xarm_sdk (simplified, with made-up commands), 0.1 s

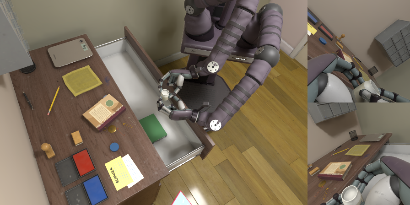R 536 -268 312, 69 -40 -61, -50 -87 0, 33, tips 15 16 140, 24 64 141, 6 63 140, -9 37 57, -23 36 52. L 549 -267 295, -71 -71 0, -71 71 0, 34, tips 15 -17 139, 24 -65 141, 6 -65 140, -9 -33 63, -22 -33 57. Camera 1160 -272 1171, -54 -4 -84, -16 98 6
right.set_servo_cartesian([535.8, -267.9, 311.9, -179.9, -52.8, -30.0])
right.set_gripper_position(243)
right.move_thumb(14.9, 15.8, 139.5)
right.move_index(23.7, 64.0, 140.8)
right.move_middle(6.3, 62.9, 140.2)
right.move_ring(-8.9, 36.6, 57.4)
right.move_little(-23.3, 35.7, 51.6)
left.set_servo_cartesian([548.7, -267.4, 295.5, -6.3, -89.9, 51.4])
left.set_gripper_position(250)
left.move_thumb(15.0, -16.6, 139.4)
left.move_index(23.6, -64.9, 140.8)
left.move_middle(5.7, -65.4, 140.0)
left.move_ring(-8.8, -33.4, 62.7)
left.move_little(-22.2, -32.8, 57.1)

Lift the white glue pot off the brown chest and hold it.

right.set_servo_cartesian([535.9, -267.8, 312.1, -179.9, -52.8, -30.1])
right.set_gripper_position(259)
right.move_thumb(14.9, 13.8, 139.5)
right.move_index(23.7, 66.0, 140.8)
right.move_middle(6.3, 64.9, 140.2)
right.move_ring(-8.9, 36.7, 57.5)
right.move_little(-23.4, 35.7, 51.5)
left.set_servo_cartesian([548.6, -267.3, 295.4, 0.5, -89.9, 44.6])
left.set_gripper_position(141)
left.move_thumb(17.1, -42.6, 133.3)
left.move_index(21.7, -50.4, 136.5)
left.move_middle(5.3, -52.8, 135.1)
left.move_ring(-8.8, -34.4, 59.7)
left.move_little(-22.2, -33.8, 54.1)
